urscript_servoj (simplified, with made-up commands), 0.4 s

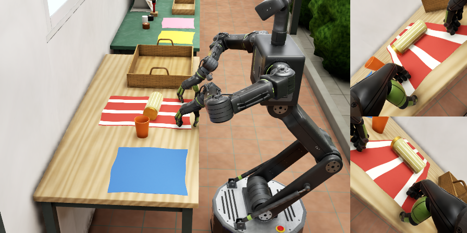R joints 59 58 -81 134 30 -78 75, 399 -178 15, 1 -1 -100, 100 8 1, 50, tips 15 14 124, 21 79 125, 4 79 125, -12 80 122, -27 82 109. L joints 83 35 -106 125 35 -73 89, 412 53 15, 1 -1 -100, -97 26 -1, 50, tips 15 -14 124, 21 -79 125, 4 -80 125, -12 -80 122, -27 -82 109. Torso joints 359. Base. Camera 505 1758 1061, -2 -86 -51, -100 1 1
right: servoj([1.0350, 1.0117, -1.4205, 2.3416, 0.5210, -1.3533, 1.3116])
right: rq_move(122)
right: set_thumb([0.015, 0.014, 0.124])
right: set_index([0.021, 0.079, 0.125])
right: set_middle([0.004, 0.079, 0.125])
right: set_ring([-0.012, 0.080, 0.122])
right: set_little([-0.027, 0.082, 0.109])
left: servoj([1.4462, 0.6024, -1.8454, 2.1870, 0.6044, -1.2697, 1.5532])
left: rq_move(122)
left: set_thumb([0.015, -0.014, 0.124])
left: set_index([0.021, -0.079, 0.125])
left: set_middle([0.004, -0.080, 0.125])
left: set_ring([-0.012, -0.080, 0.122])
left: set_little([-0.027, -0.082, 0.109])
set_torso([0.359])
set_base([0.000, 0.000, 0.0000])

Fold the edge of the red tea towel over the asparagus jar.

right: servoj([1.0260, 1.0096, -1.4278, 2.3284, 0.5118, -1.3413, 1.3108])
right: rq_move(163)
right: set_thumb([0.015, 0.019, 0.124])
right: set_index([0.021, 0.074, 0.125])
right: set_middle([0.004, 0.075, 0.125])
right: set_ring([-0.012, 0.075, 0.122])
right: set_little([-0.027, 0.076, 0.109])
left: servoj([1.4402, 0.6017, -1.8539, 2.1772, 0.5961, -1.2586, 1.5541])
left: rq_move(163)
left: set_thumb([0.015, -0.019, 0.124])
left: set_index([0.021, -0.074, 0.125])
left: set_middle([0.004, -0.075, 0.125])
left: set_ring([-0.012, -0.075, 0.122])
left: set_little([-0.027, -0.077, 0.109])
